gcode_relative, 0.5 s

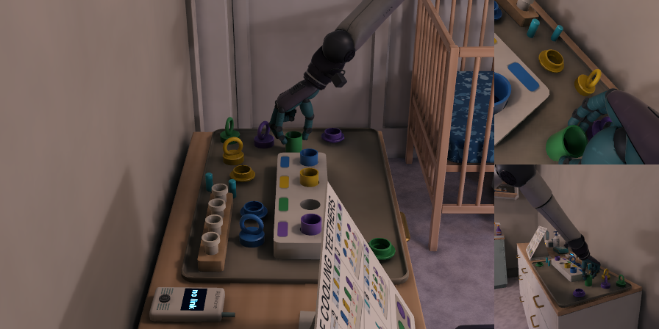R 585 -183 53, 0 0 -100, 99 17 0, 36, tips 15 19 125, 24 70 126, 6 69 126, -10 40 66, -21 40 59. Base. Camera 665 1368 839, 2 -87 -48, -100 0 -4

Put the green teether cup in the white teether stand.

G91 G1 X0.3 Y0.0 Z3.8 A0.0 B0.0 C0.0 S17.7
M100 (thumb) 1.5 21.6 -5.1
M100 (index) -1.4 -11.4 -2.3
M100 (middle) -0.9 -8.2 -3.9
M100 (ring) -0.4 0.0 -5.1
M100 (little) -0.2 0.0 -3.1
